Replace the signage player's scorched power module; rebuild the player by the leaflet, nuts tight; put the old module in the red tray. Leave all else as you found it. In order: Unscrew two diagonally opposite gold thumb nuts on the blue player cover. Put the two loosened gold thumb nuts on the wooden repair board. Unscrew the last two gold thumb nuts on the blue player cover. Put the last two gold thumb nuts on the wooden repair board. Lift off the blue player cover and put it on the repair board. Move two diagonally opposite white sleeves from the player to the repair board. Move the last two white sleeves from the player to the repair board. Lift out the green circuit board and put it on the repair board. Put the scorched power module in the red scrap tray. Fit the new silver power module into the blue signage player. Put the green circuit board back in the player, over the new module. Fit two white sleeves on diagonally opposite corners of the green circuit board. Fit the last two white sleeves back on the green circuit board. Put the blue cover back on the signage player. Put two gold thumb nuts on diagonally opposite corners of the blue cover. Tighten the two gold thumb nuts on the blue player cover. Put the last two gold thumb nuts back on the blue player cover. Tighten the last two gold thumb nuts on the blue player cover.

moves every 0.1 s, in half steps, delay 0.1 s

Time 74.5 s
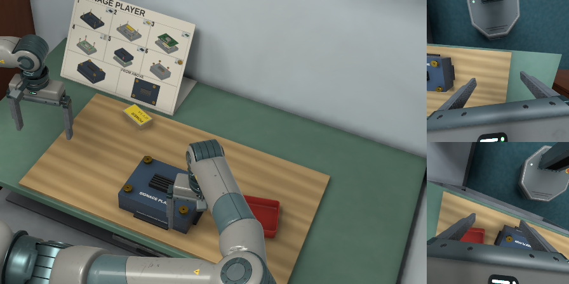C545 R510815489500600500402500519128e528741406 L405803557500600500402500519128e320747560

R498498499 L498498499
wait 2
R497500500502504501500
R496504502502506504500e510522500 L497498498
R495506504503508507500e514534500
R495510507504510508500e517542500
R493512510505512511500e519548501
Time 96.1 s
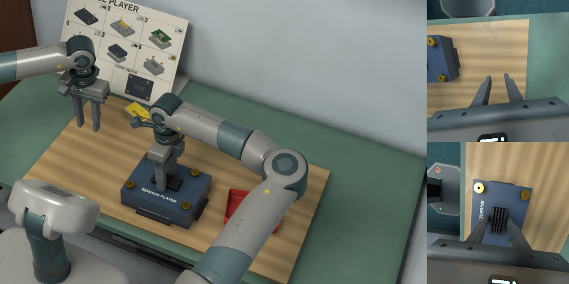C545 R488828538501600500539500592054e555758487 L430817578500600500405500531038e351762550

R501472497 L519498489
R505458491501524502500 L536500482500498500500
R511456480501564502500e507462482 L555502476500496500500
R518466470501604502500 L568502470
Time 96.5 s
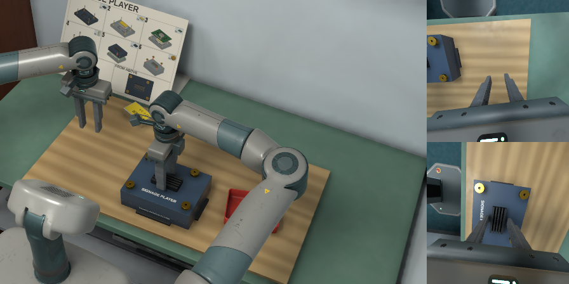C545 R488825538501600500541500591054e555757486 L433818577500600500405500530038e352762550

R523476464500632500500 L575502467500496500500
R526486460500646500500 L577504466500494500500
R525492458500652500500 L579504465500494500500
R525494458500654500500e521458463 L579504465500494500500e571492513
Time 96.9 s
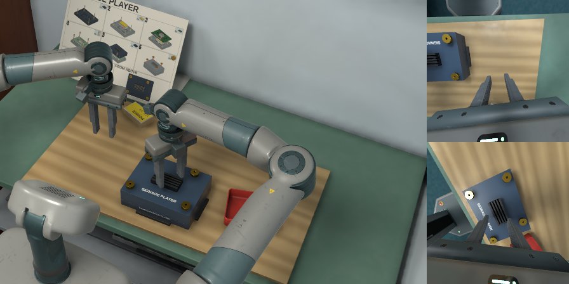C545 R491821533500600500587499549054e558750482 L444818572500600500404500528038e361761553

R525496458501654502500e520456461 L578504464500494500500
R525498458501654502500e518456462 L578504464
R525500458501656502500e515458460 L576504464500496500500
R525500458500656500500 L577504466500496500500
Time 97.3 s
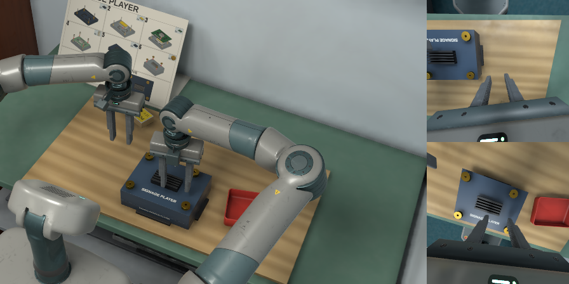C545 R495820527500600501595500468054e562743475 L456819567500600500403500525038e372760554

R525500458500656500500 L575506467500494500500
R525500458500654500500 L573504468
R523502462500642500500 L563504470499496498500
R520502465498626501500e505462467 L550502476499496498500
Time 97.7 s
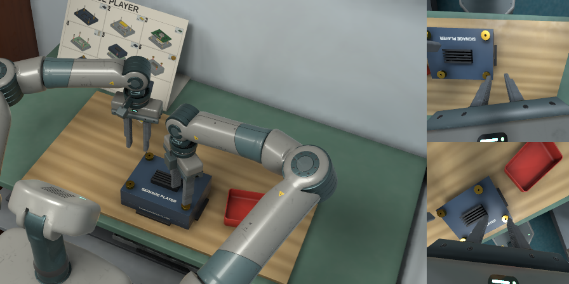C545 R499821521500600501539500408054e564735468 L468821562499600500403499522038e384759555

R513500475498588501500 L532500484
hold
R501498493500520500500
L501498497502500499500
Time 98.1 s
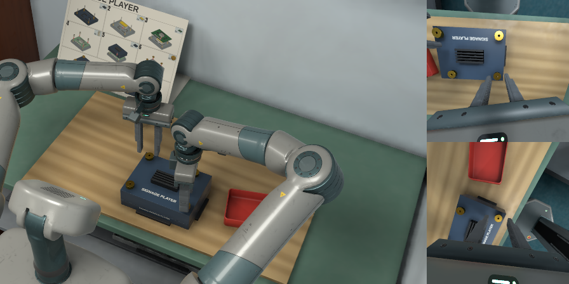C545 R502821517500600500484500401054e564730464 L474821559500600499402500521038e390759555

hold
L499498498
R499502498500500500484 L499500498
R499514498 L499514498
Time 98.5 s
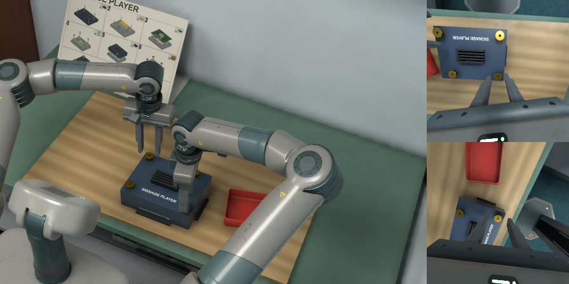C545 R502821517500600500481500402054e564730464 L475821559500600500402500521038e390759555

R499530498 L499528498
R499536498 L499536498
R499532498 L501532497
R499520498 L501522497
